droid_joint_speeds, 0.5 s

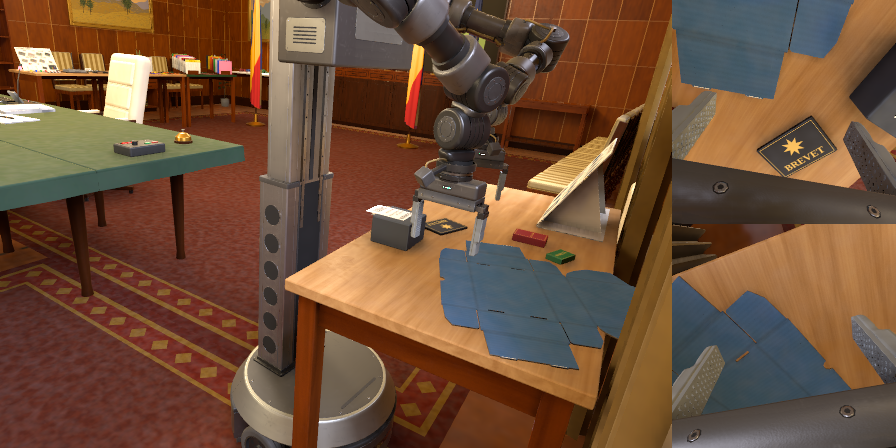R joints 84 29 -122 99 -56 -11 68, 472 -240 158, 0 0 -100, -100 0 0, 110. L joints 76 19 -114 112 -68 -22 117, 382 139 158, 0 0 -100, -91 -42 0, 110. Torso joints 924. Base. Camera 781 -1012 469, -55 76 -35, 79 61 7

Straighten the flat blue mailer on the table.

[-0.01, 0.00, 0.00, 0.00, 0.00, -0.01, 0.00, 0.00, -0.01, 0.00, 0.00, 0.00, 0.00, -0.01, -0.01, 0.00, -0.041, 0.000, 0.000, 0.000]
